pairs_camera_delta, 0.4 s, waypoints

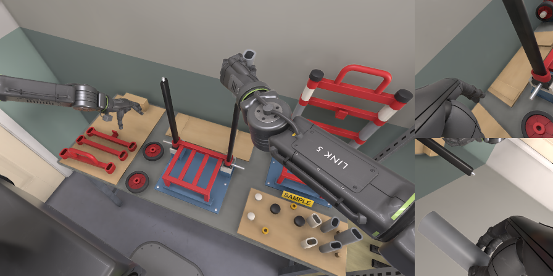R 84 -164 503, 40 -66 63, -91 -36 20, 19, tips 13 22 104, 21 53 106, 5 53 105, -9 36 47, -19 35 42. L -295 -72 856, 6 60 80, -63 64 -44, 81, tips 12 10 103, 20 -87 105, 5 -89 106, -9 -34 55, -18 -33 50. Base. Camera 890, 0 -56 -83

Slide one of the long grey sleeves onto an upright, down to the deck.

R: position x=-3 y=+8 z=+17 rotation rx=+0.1 ry=+0.5 rz=-1.6 grip=-15 thumb thumb_x=+3 thumb_y=+20 thumb_z=-7 index index_x=-3 index_y=-13 index_z=-5 middle middle_x=+0 middle_y=-8 middle_z=-3 ring ring_x=+0 ring_y=+0 ring_z=+0 little little_x=+0 little_y=+0 little_z=+0 | L: position x=+0 y=+0 z=-1 thumb thumb_x=+0 thumb_y=+0 thumb_z=+0 index index_x=+0 index_y=-1 index_z=+0 middle middle_x=+0 middle_y=+0 middle_z=+0 ring ring_x=+0 ring_y=+0 ring_z=+0 little little_x=+0 little_y=+0 little_z=+0 | base forward=+0 left=+0 turn_left=+0.0
